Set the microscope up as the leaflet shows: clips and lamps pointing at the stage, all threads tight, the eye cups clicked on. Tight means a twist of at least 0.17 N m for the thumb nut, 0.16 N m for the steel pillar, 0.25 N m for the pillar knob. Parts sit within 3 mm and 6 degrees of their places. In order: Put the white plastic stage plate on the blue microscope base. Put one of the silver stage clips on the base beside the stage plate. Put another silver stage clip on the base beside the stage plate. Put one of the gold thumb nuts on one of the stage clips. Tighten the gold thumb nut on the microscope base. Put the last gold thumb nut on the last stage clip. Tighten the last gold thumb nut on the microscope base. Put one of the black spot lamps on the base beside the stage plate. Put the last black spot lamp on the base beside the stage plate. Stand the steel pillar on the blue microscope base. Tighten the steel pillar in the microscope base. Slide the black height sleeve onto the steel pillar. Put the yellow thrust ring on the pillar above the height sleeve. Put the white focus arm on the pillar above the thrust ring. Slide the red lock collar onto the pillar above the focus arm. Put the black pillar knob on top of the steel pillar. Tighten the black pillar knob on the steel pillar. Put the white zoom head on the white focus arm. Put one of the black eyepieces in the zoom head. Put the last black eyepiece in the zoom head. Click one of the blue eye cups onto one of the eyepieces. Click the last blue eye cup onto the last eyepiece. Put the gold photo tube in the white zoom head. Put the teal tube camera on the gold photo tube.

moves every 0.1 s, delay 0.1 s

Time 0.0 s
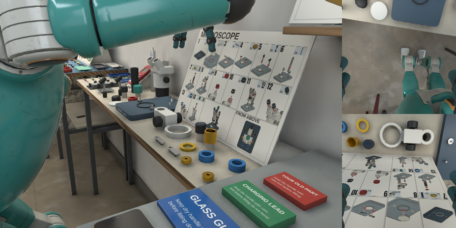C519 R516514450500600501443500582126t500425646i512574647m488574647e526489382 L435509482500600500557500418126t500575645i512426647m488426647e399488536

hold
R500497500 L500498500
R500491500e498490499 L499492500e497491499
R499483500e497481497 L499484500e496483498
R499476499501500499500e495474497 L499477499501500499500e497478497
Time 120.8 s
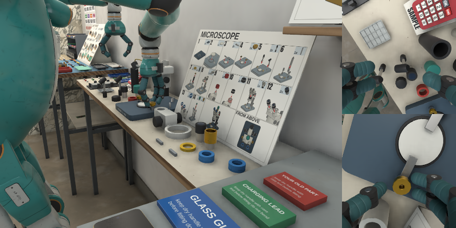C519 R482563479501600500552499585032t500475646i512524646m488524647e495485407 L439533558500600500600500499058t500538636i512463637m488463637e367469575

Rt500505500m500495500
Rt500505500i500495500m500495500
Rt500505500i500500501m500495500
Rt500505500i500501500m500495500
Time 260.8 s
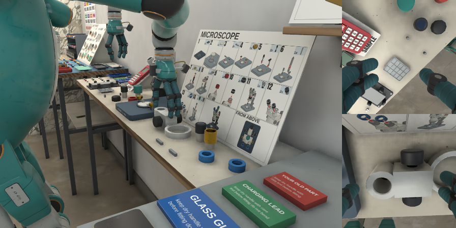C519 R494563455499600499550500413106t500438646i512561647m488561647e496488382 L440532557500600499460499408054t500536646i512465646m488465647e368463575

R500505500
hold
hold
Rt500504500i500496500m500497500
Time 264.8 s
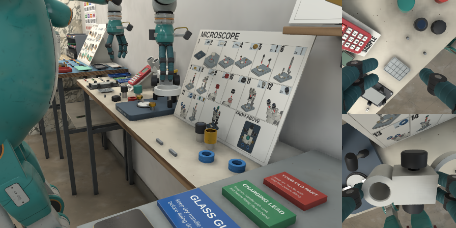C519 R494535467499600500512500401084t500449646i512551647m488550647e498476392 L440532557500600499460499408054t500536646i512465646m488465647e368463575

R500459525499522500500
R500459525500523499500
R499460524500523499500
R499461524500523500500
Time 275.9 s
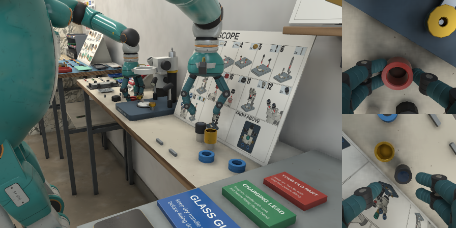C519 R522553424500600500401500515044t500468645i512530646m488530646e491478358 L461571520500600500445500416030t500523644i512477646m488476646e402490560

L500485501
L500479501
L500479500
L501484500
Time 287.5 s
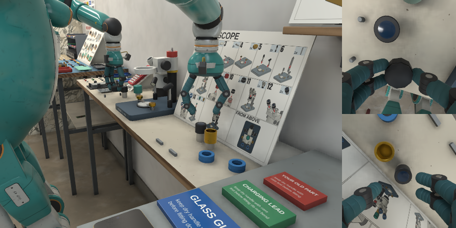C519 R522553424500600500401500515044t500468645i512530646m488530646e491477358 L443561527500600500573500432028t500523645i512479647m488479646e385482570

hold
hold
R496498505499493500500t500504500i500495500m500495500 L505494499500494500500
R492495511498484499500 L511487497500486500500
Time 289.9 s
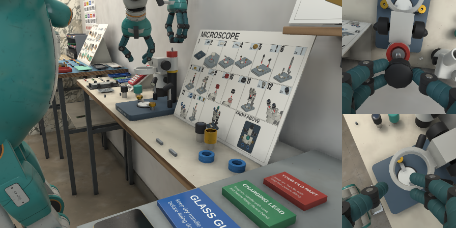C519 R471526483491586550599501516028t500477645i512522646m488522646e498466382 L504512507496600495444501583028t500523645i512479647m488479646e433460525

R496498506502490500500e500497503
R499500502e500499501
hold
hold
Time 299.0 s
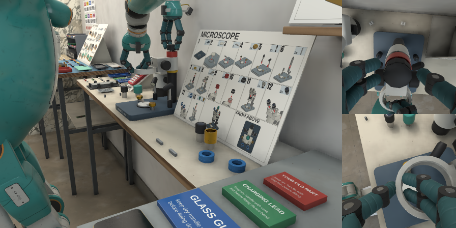C519 R468537489486585551596500527004t500490645i512512647m488512646e498473388 L501518505500600500559500419047t500532645i512468647m488468647e431463530

Rt500511495i500490496m500491496 L500500500500444500500
Rt500509496i500491497m500492497 L500500501501444500500
L500500501501444500500
L500500501500444500500
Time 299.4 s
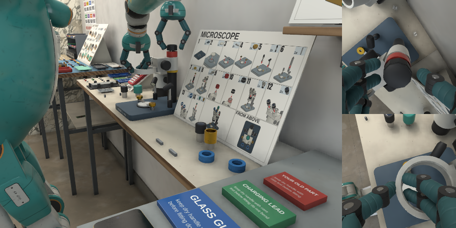C519 R468537489486585551596500527004t500490645i512512647m488512646e498474388 L501518505500600500600500492047t500532645i512468647m488468647e431463530

L500500501500444500500
L499500501501443500500
L499499500501444500500
L499500500500444500500
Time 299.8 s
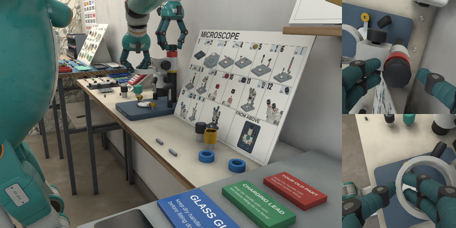C519 R468537489486585551596500527005t500490645i512512647m488512646e498474388 L501518505500600500571500570047t500532645i512468647m488468647e431462531

L499500501500448500500
L499500501500468500500
L500500500500489500500t500496500i500505500m500504500
Lm500505500
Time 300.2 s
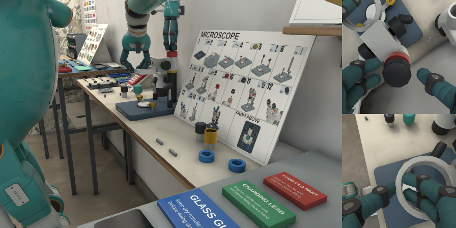C519 R468537489486585551596500527005t500490645i512512647m488512646e498474388 L501517506500600500518500598047t500532645i512468647m488468647e431462531

Lt500495500i500506500m500505500
Lt500495500i500506500m500505500
Lt500496500i500506500m500505500
Lt500496500i500502500m500505500
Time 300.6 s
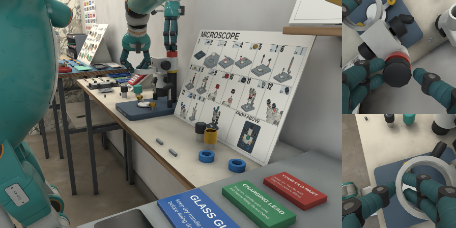C519 R468537489486585551596500527005t500490645i512512647m488512646e498474388 L501518505500600500518500598035t500526645i512474647m488474647e431462531

Rt500510495m500491496 Lt500496500i500500499m500501500
Rt500512494i500489496m500490495 Lt500496500
Rt500510495i500491496m500491496 Lt500496499i500506499m500504499
Rt500509496i500491497 Lt500489496i500513497m500512497
Rm500492497 Lt500482492i500519494m500518494
Rt500510496 Lt500481492i500519494m500518494
Rt500509496 L500499500500504500500t500480492m500518494
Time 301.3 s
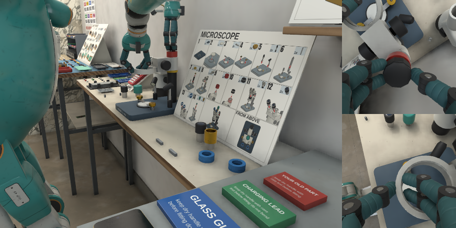C519 R468537489486585551596500527004t500490645i512512647m488512646e498474388 L501518505499600500518500598028t500522645i512477647m488477647e431462531

L500499500500524500500
L501499500500545500500
L501499500500554500500
L500499500500556500500
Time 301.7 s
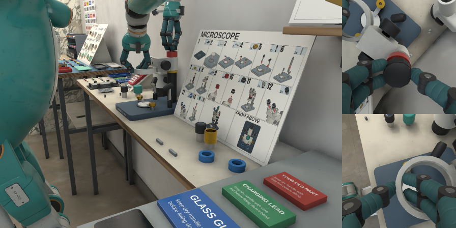C519 R468537489486585551596500527005t500490645i512512647m488512646e498474388 L501518505499600500551500586028t500522645i512477646m488477646e431462531

Rt500511495i500490496m500490496 L500499500499556500500
Rt500509496i500491497m500491497 L500499500499556500500
L500499500500557500500
L500499500500557499500
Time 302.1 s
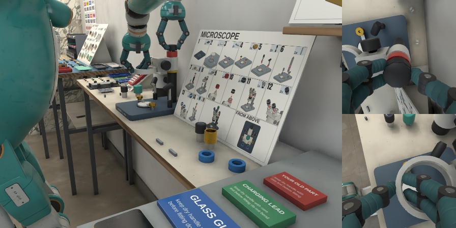C519 R468537489486585551596500527004t500490645i512512647m488512646e498473388 L501518505499600500598501518027t500522645i512477646m488477646e431463530

L500499500500556500500
L500499500500556500500
Rt500511495i500490496m500490495 L500499500499556500500
Rt500512494i500489496m500489495 L499499500499556500500
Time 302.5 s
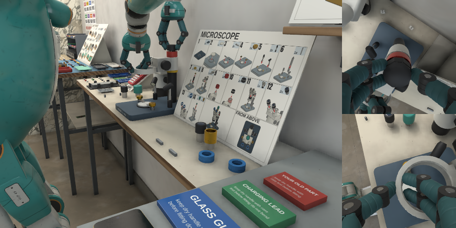C519 R468537489486585551596500527004t500490645i512512647m488512647e498473388 L501518505499600501578501437027t500522645i512477646m488477646e431463530

Rt500514493i500488495m500488494 L499499500499557500500
L500499500500557500500
Rt500509496i500491497m500492497 L500499500500556499500
Rt500510496 L499499500499556499500
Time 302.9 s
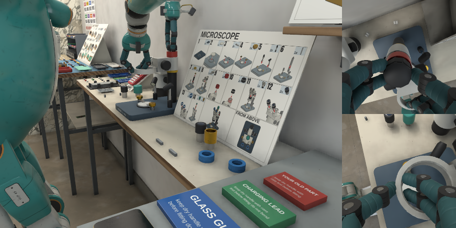C519 R468537489486585551596500527004t500491645i512512647m488512646e498474388 L501518505499600500503500400027t500522645i512478646m488478646e431463531

Rt500511495i500489496m500490496 L499499501499557500500
Rt500513494m500489495 L500499500500557500500
Rt500511494m500490495 L500499500500556500500
Rt500513494i500488496m500489495 L500499501499556500500
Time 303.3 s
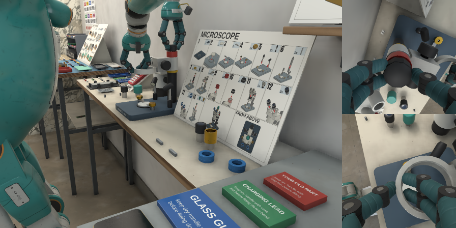C519 R468537489486585551596500527004t500491645i512512647m488512646e498474388 L500518505500600500426500432027t500522645i512478646m488478646e430463532

Rt500513493i500488495 L500499501499557501500
Rm500488495 L500499501500553500500
Rt500511495i500489496m500490496 L500499500500532500500
Rt500513494m500489495 L500499500500511500500
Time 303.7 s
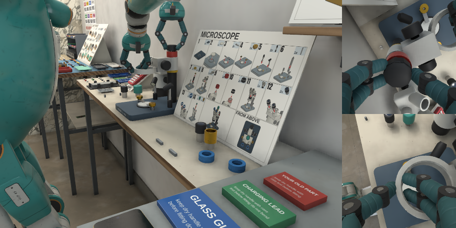C519 R468537489486585551596500527004t500491645i512512647m488512646e498474388 L500518505500600500400500510027t500522645i512478646m488478646e430463532

Ri500488496m500488495
Rt500511495i500490496m500490496
Rt500509496i500491497m500492497
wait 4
Lt500489497i500509498m500509498
Lt500501500i500501500m500501500
Lt500501500i500499500m500499500
L499499500t500502500i500497500m500497500
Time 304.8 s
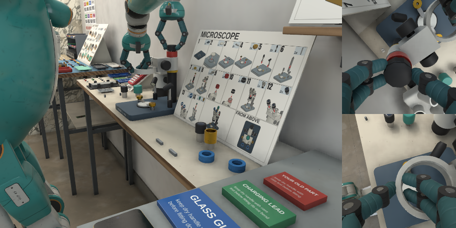C519 R468537489486585551596500527004t500490645i512512647m488512646e498474388 L500518505500600500402500519030t500524646i512477647m488477647e430463531

L499499500t500503500i500496500m500496500
Lt500507500i500492500m500492500
Lt500507500
Rm500491496
Rt500510496 Li500498500m500498500
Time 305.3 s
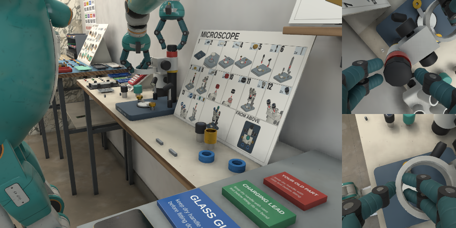C519 R468537489486585551596500527004t500490645i512512647m488512646e498474388 L500517505500600500402500519043t500530646i512470647m488470647e430463532

Rt500511495i500490496m500490495
Rt500513494i500488496m500489495 L500500500500487500500
Rm500488495 L500500499500464500500
Ri500488495 L500500499500449500500
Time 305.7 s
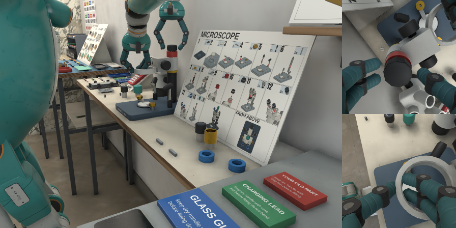C519 R468537489486585551596500527004t500490645i512511647m488512646e498474388 L500518505500600500400500504047t500532646i512468647m488468647e430463532

L500499499501445500500
L500499499501444500500
L500500499500444500500
L500500500500444500500
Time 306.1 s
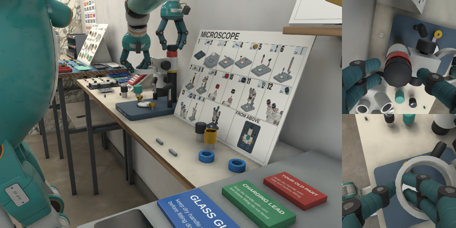C519 R468537489486585551596500527004t500490645i512511647m488512646e498474388 L500518504500600500430500428047t500532646i512468647m488468647e431463531

L501500500500443500500
L501499500500444500500
L501500500501444500500e501503499
L501500500501444500500
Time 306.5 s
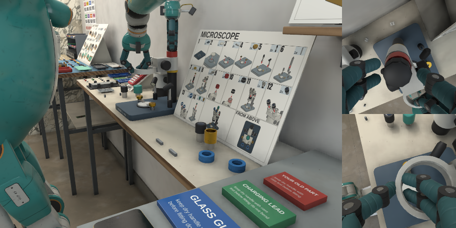C519 R468537489486585551596500527004t500490645i512511647m488512646e498474388 L501517505500600500510500400047t500532646i512468647m488468647e431463531

L500500500500444500500
L501499501500444500500
L500500501501444500500
L500500500501444500500
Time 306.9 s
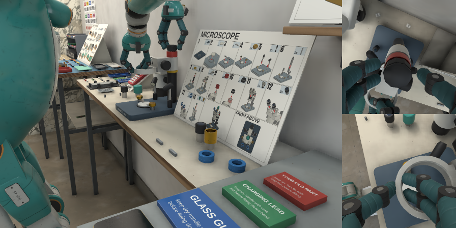C519 R468537489486585551596500527004t500490645i512511647m488512646e498474388 L501518505500600500581500442047t500532646i512468647m488468647e431463531

L500499500500444500500
L500500501500444500500
L500500501500443500500
L500500501500444500500
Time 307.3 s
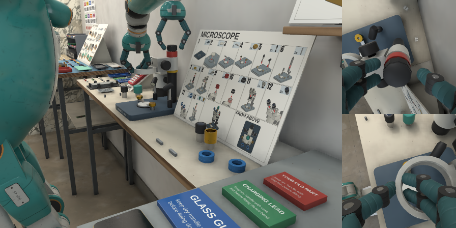C519 R468537489486585551596500527004t500490645i512511647m488512646e498474388 L501518505500600500597500524047t500532646i512468647m488468647e431463531

L499500501501444500500
L499500501501444500500
L499500500500443500500
L499500500500457500500
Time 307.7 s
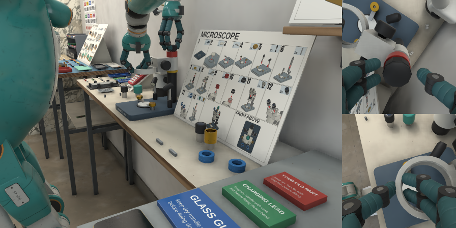C519 R468537489486585551596500527004t500490645i512511647m488512646e498474388 L501518505500600500545500589047t500532646i512468647m488468647e431462531

L499500500500480500500
Lt500495500i500506500m500506500
L500500500
Lt500495500
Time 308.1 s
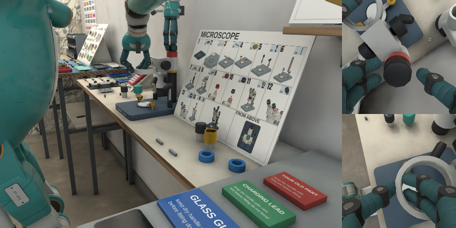C519 R468537489486585551596500527004t500490645i512511647m488512646e498474388 L501518505500600500518500598043t500530646i512470647m488470647e431462531

Lt500495500i500506500m500506500
Lt500495500i500506500m500506500
Lt500495500i500506500m500506500
Lt500495500i500500499m500500499
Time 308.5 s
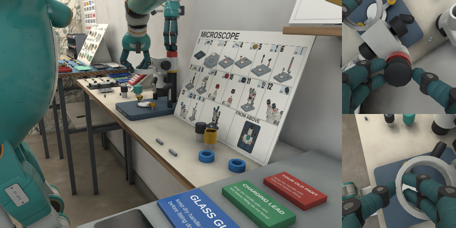C519 R468537489486585551596500527004t500490645i512511647m488512646e498474388 L501518505500600500518500598032t500525646i512476647m488476647e431462531

Lt500495498i500505498m500504498
L500500501t500487495i500511496m500511496
Lt500481492i500518494m500518494
L500499500500513500500t500480492i500519494m500519494
L500499500500535500500
L500499500500550500500m500517495
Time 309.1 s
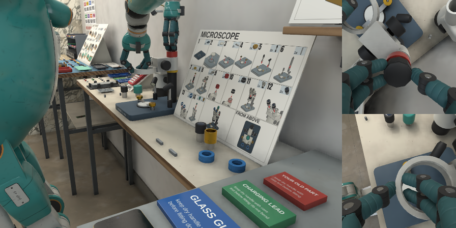C519 R468537489486585551596500527004t500490645i512511647m488512646e498474388 L501518505500600500533500594028t500522645i512477646m488478646e431462531

L501499500500556500500
L501499500500556500500
L500499500500556500500
L500499500500557500500
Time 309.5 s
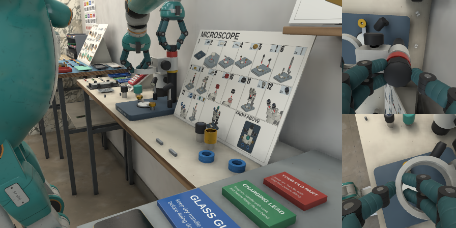C519 R468537489486585551596500527004t500491645i512511647m488512646e498474388 L501518505500600500592500538028t500522645i512477646m488478646e431462531

L500499500500556500500
L500499500499556500500
L500499500499556500500
L500499500500557499500
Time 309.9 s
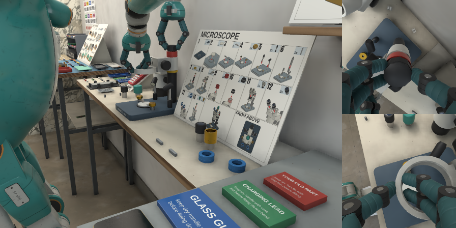C519 R468537489486585551596500527004t500491645i512511647m488512646e498474388 L501518505499600500589501455028t500522645i512477646m488478646e431463530

L500499500500556499500
L500499500500556500500
L500499500499556500500
L500499500499557500500
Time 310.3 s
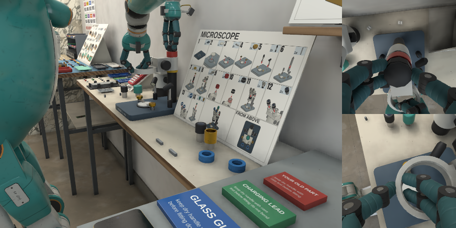C519 R468537489486585551596500527004t500491645i512511647m488512646e498474388 L501518505499600500525500403027t500522645i512478646m488478646e431463531

L500499500499557499500
L500499500500556499500
L500499500500556500500
L500499500499556500500
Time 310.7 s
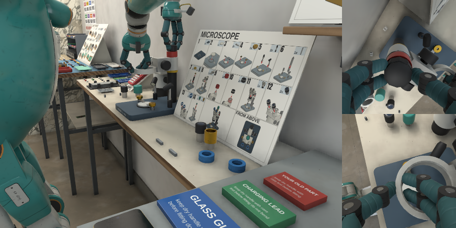C519 R468537489486585551596500527004t500491645i512511647m488512646e498474388 L500518505500600500443500418027t500522645i512478646m488478646e431463531

L500499500499556500500
L499499500499556500500
L499499500500557500500
L500499500500544500500
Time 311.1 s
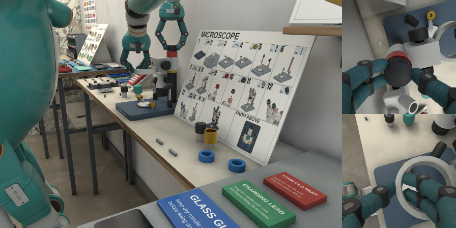C519 R468537489486585551596500527004t500490645i512511647m488512646e498474388 L500518505500600500401500490027t500522645i512478646m488478646e430463532

Rt500509496i500492497m500492497 L500499500500521500500
Rt500510495i500491497
Rt500512495i500490497m500490496
Rt500510495i500491497m500491496
